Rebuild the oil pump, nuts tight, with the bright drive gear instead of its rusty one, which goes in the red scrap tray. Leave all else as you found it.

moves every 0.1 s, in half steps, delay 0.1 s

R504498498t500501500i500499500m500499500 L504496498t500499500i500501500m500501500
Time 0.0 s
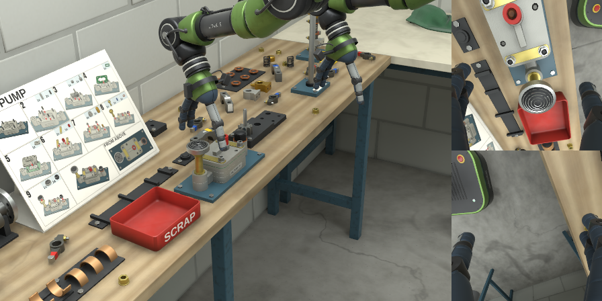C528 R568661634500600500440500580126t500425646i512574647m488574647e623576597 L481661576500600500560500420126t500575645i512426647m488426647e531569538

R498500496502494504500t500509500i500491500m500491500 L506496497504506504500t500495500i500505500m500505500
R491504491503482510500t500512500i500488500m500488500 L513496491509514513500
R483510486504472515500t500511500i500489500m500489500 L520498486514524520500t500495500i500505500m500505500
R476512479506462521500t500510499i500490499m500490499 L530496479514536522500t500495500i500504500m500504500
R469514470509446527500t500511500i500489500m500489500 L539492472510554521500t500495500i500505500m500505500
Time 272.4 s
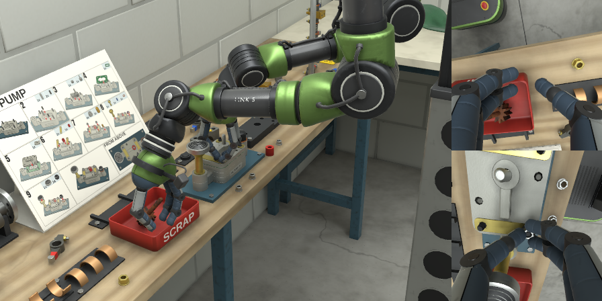C528 R490675575500600500595500469000t500491645i512507646m488508646e589598589 L461672505500600500427500431020t500519645i512482647m488482647e554598491

Rt500507497m500494497
R504500500t500508497
Rt500508496
Rm500493497
hold
R504500500500502500500
R504500500500520500500
R504500500500540500500t500502499m500498499
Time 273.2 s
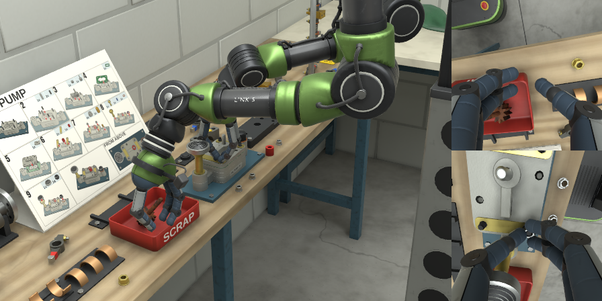C528 R490675575500600500595500468000t500491645i512507646m488507646e589598588 L461672505500600500427500431020t500519645i512482647m488482647e554598491

R506502501500556500500t500504498i500498499
R506502501502562500500t500506497m500497498
R504500500502548500500t500509497m500496498
Rt500509497
Rt500510497m500498500
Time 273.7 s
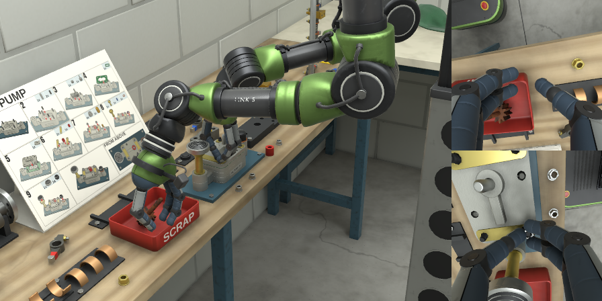C528 R490675575500600500581500442000t500491645i512506645m488506645e586598587 L461672505500600500427500431020t500519645i512482647m488482647e554598491

Rt500510496
Rt500510496m500500501
Rt500510495i500498499m500501501
Rt500508496i500498499
Rt500503499i500499500
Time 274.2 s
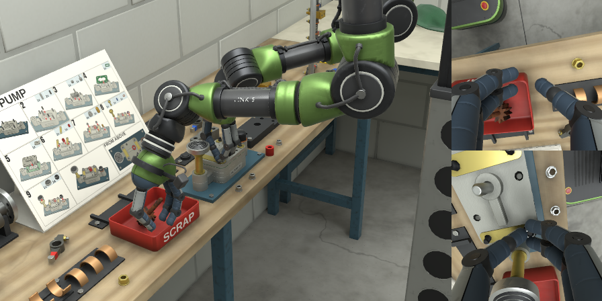C528 R490674576500600500578500437000t500492645i512507646m488506646e585598587 L461672505500600500427500431020t500519645i512482647m488482647e554598491

Rt500499500i500501500m500501500
Rt500498500i500502500m500502500
R506498499t500498499i500504500m500504500
R506488497500502500500t500497499i500505500m500506500
R507476493500504500500t500492500i500512501m500514502
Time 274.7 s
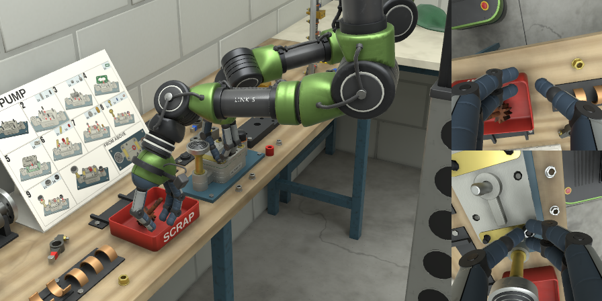C528 R490674575500600500578500437002t500488646i512508645m488505644e585598587 L461672505500600500427500431020t500519645i512482647m488482647e554598491

R510470483500508500500t500491499i500513501m500516502
R511472473500512502500t500493500i500507501m500510502
R511480477500512500500t500498500m500503501
Rt500501500i500499500m500499500
hold
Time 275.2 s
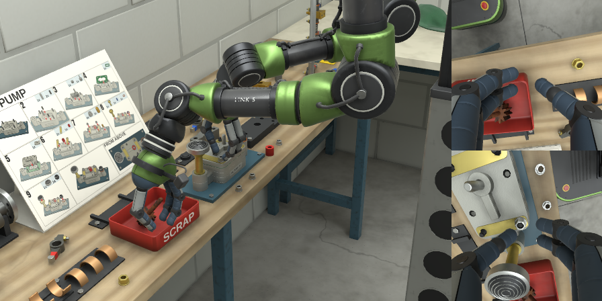C528 R492670572500600500574500433023t500479645i512519646m488520647e586598587 L461672505500600500427500431020t500519645i512482647m488482647e554598491

Rt500501500i500499500
hold
hold
R512486515500504500500 L516498524
R524476535500508500500 L531498550
R545472565500514500500 L551500582
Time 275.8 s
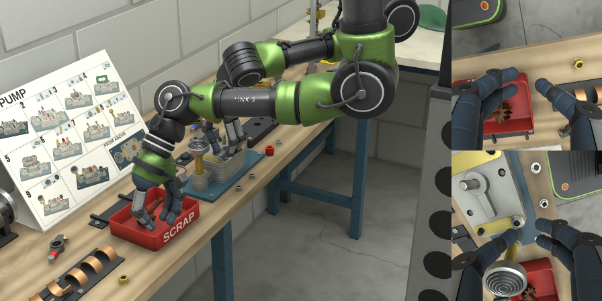C528 R492669572500600500573500431021t500481645i512518646m488519647e587598587 L462672506500600500427500431020t500519645i512482647m488482647e554598491

R561478589500518502500 L567502604
R573486607500522502500 L576502619
R578494615500524500500 L581504628
R580500617500526500500 L580504629
R580504619500526500500 L580508629
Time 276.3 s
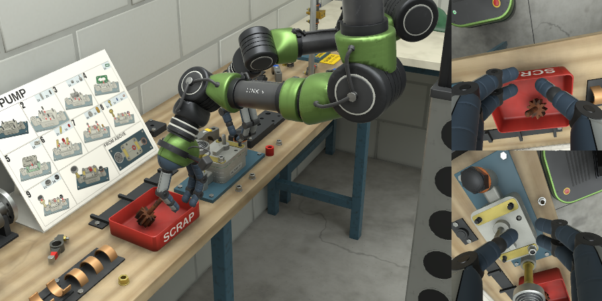C528 R504666590500600500563500422021t500481645i512518646m488519647e601599591 L475673527500600499427499431020t500519645i512482647m488482647e552598486

R580508617500524500500 L580508629
R580510617502524500500 L582512630
R580514617502524500500 L582512630
R580516617502526500500 L582516630
R580518617502526500500 L581520628
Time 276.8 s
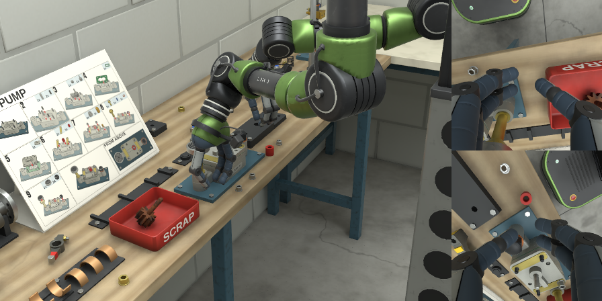C528 R519667613500600499549500413021t500481645i512518646m488519647e613597588 L490675552499600499427499431020t500519645i512482647m488482647e542599492

R580520615502526500500 L579524627
R578524613502524498500 L577534625
R573526609502524498500 L574542617
R561528589502520498500 L558548591
R547526567502514500500 L541548563
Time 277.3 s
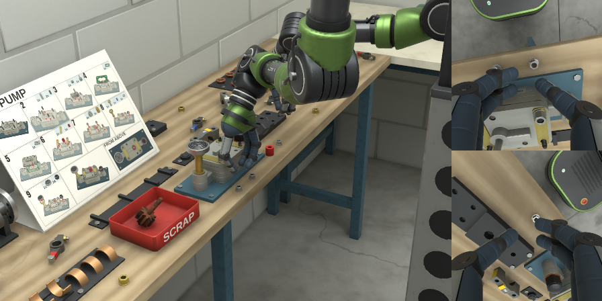C528 R533672636500600499534499406021t500481645i512518646m488519647e614597581 L504681576500600499427499431020t500519645i512482647m488482647e537597511

R530518541502508500500 L524536535
hold
hold
hold
hold
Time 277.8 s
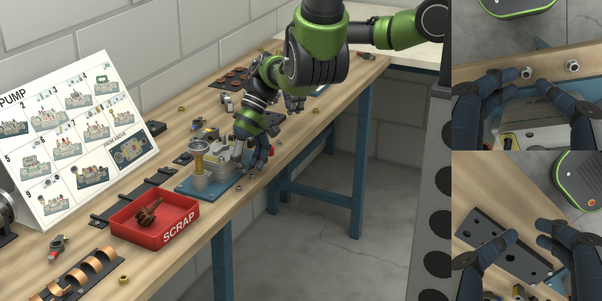C528 R538675643500600500529500404021t500481645i512518646m488519647e613597580 L508687582500600499427500431020t500519645i512482647m488482647e537596517

hold
hold
hold
R498498496
hold
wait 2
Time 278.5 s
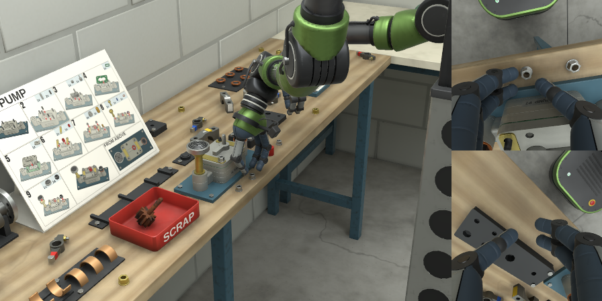C528 R538675643500600500529500404021t500481645i512518646m488519647e613597580 L508687582500600500427500431020t500519645i512482647m488482647e537596517

hold
L503506492500504500500
L503514488500510500500
L503522488
L503524492
L502518496
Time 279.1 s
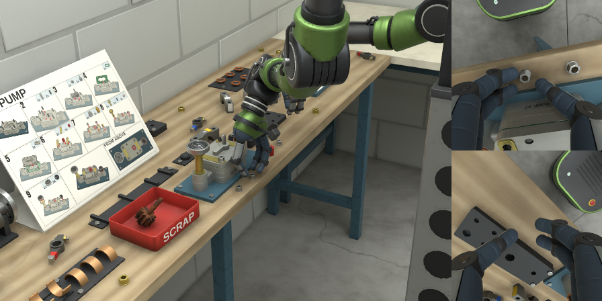C528 R538675643500600500529500404021t500481645i512518646m488519647e613597580 L509689581500600499425500434020t500519645i512482647m488482647e537596517

hold
hold
L502500498502500500500
hold
hold
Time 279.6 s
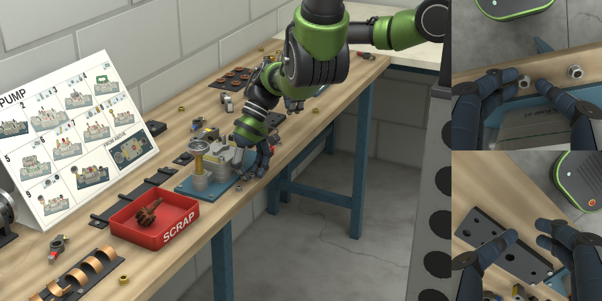C528 R538675643500600500529500404021t500481645i512518646m488519647e613597580 L509691581500600500424500434020t500519645i512482647m488482647e537596517

Lt500496500i500505500m500505500
Lt500495500i500506500m500506500
Lt500495500
Lt500495500i500506500m500506500
Lt500495500i500506500m500506500
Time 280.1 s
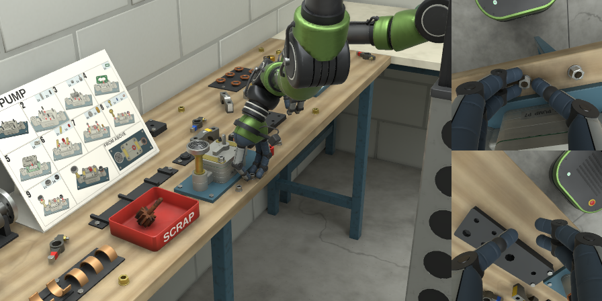C528 R538675643500600500529500404021t500481645i512518646m488519647e613597580 L509691581500600500424500434009t500514645i512487647m488488647e537596517

Lt500495500i500506500m500506500
L500500498t500497500i500506499m500506499
Lt500498499i500503499m500503499
Lt500495497i500504497m500504497
Lt500492496i500506497m500507497
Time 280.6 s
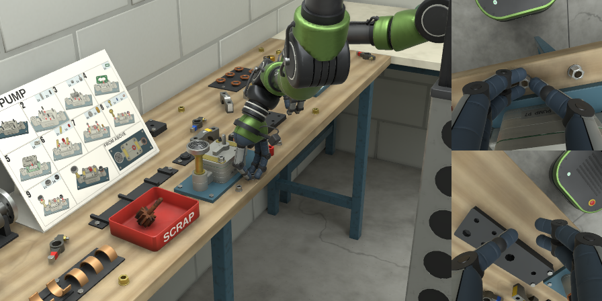C528 R538675643500600500529500404021t500481645i512518646m488519647e613597580 L509691581500600500424500434003t500511646i512491647m488492647e537596517

Lt500491496m500507497
L500496498
L500492498t500493497m500507497
L500486498i500507497
L502480498
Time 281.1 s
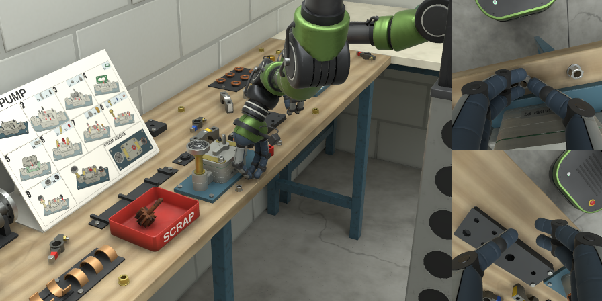C528 R538675643500600500529500404021t500481645i512518646m488519647e613597580 L509691581500600500424500434001t500510645i512491647m488492647e537596517

L502474498
L502470498
L500476498
L500484498
hold
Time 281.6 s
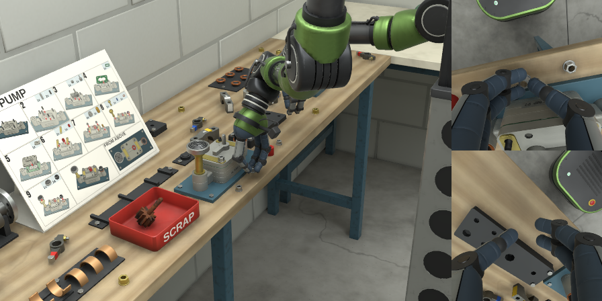C528 R538675643500600500529500404021t500481645i512518646m488519647e613597580 L509686581500600500424500434001t500510645i512491647m488492647e537597514

hold
hold
hold
L500476500
L498450502
L491418511
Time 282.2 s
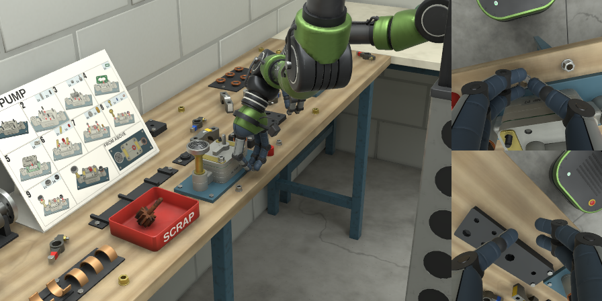C528 R538675643500600500529500404021t500481645i512518646m488519647e613597580 L509683581500600500424500435001t500510645i512491647m488492647e537597513

L480398520
L462394538502500498500
L444406556
L428434573502498496500
L419468582502498496500
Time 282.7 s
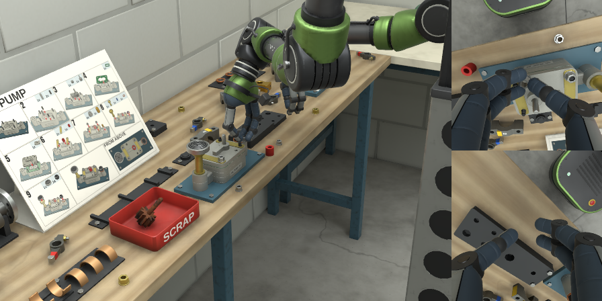C528 R538675643500600500529500404021t500481645i512518646m488519647e613597580 L501665589501600501425502434001t500510645i512491647m488492647e535596517

L425504576502498496500
L437532564t500494498m500508496
L459542540502498498500
L480540520
L493526505
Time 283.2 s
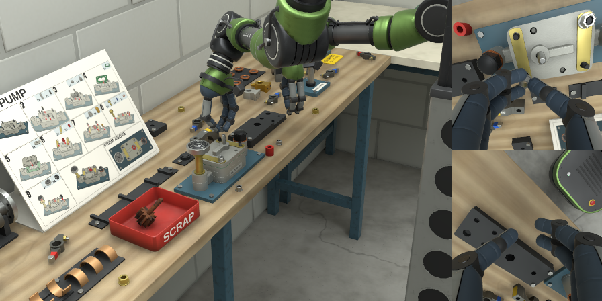C528 R538675643500600500529500404021t500481645i512518646m488519647e613597580 L490669601504600502425504434001t500510645i512491646m488492647e528590532

L498514500502500500500
hold
hold
hold
hold
hold
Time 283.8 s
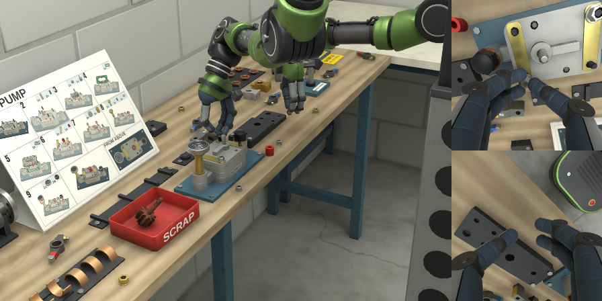C528 R538675643500600500529500404021t500481645i512518646m488519647e613597580 L489671601504600503425505434001t500510645i512491646m488492646e528590533

L502500498
L502504498
L500506498
L500508498
L500508498
L500508498
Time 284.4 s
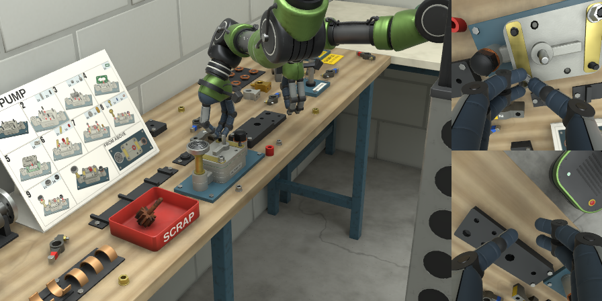C528 R538675643500600500529500404021t500481645i512518646m488519647e613597580 L489673601504600503425505434001t500510645i512491646m488492646e528590534

L500506498500506500500
L500504498502532500500
L500502500502564500500
L500500500502590500500
L500500500500602502500
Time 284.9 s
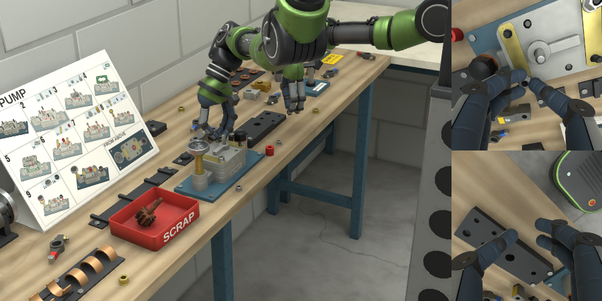C528 R538675643500600500529500404021t500481645i512518646m488519647e613597580 L489674601505600502411505454002t500511645i512492646m488492646e529591530

L502500500500606502500
L502500500500602502500
L502500500500576502500
L500500498500546502500
hold
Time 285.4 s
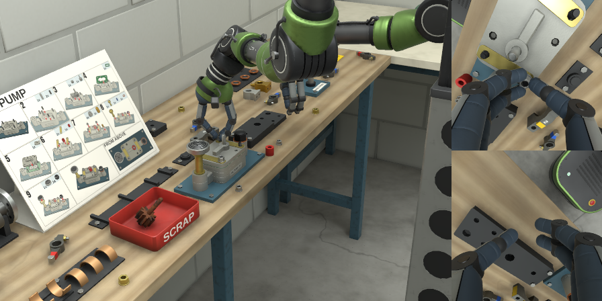C528 R538675643500600500529500404021t500481645i512518646m488519647e613597580 L489674602505600499401505509002t500511645i512492646m488492646e532594522

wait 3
Lt500494497i500504498m500505498
Lt500498499i500502499m500502499
Lt500501500i500499500m500499500
Lt500502500i500498500m500498500
L502498498t500504500i500496500m500497500
Lt500505500i500495500m500495500
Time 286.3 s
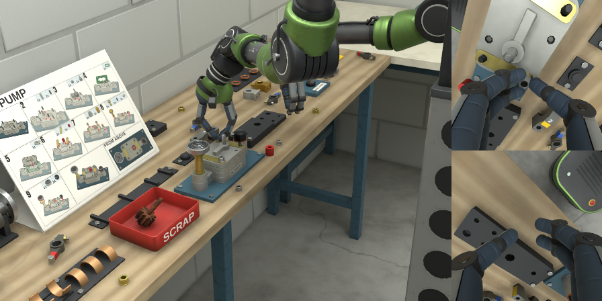C528 R538675643500600500529500404021t500481645i512518646m488519647e613597580 L489674602504600499401505515004t500512645i512490647m488491646e532595521

Lt500512500i500486500m500486500
Lt500514500i500485500m500482500
Lm500487500
hold
hold
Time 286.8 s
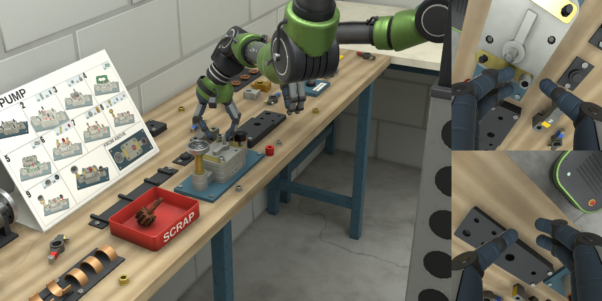C528 R538675643500600500529500404021t500481645i512518646m488519647e613597580 L489674602504600499401505515036t500527645i512475646m488474646e532595521

hold
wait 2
L502496498500498498500
L510484505501490490500
L519472514500480480500
L528472523499470468500
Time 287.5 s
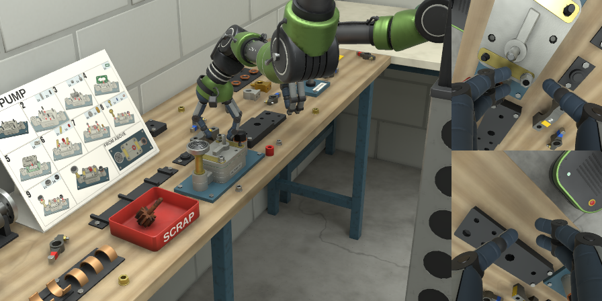C528 R538675643500600500529500404021t500481645i512518646m488519647e613597580 L490672602508600499401508511038t500528645i512473646m488473646e531594522

L533480526498464462500
L528496521499472470500
L519506510498482482500
L525510495
L530506479
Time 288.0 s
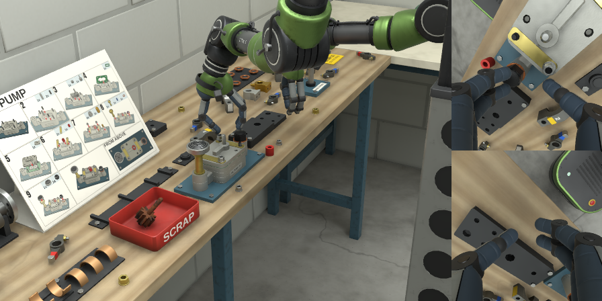C528 R538675643500600500529500404021t500481645i512518646m488519647e613597580 L496671606525597501403525494038t500528645i512473646m488473646e529592528

L526502465
L511500455
L492504449
R500498496 L473502449t500502501
L467502472t500506502
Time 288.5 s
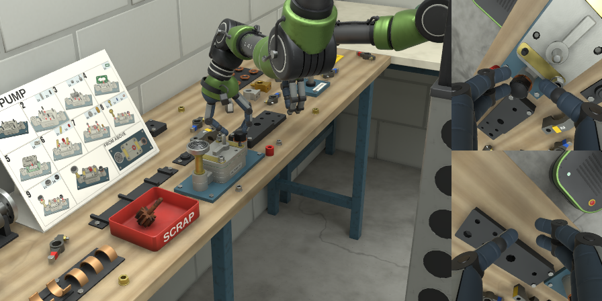C528 R538675643500600500529500404021t500481645i512518646m488519647e613597580 L498671600526597501404526494031t500522644i512473646m488473646e531595521

L468500497t500509502
L483500522t500508502
L500500538500500500500t500505501
L518500542
L529498533
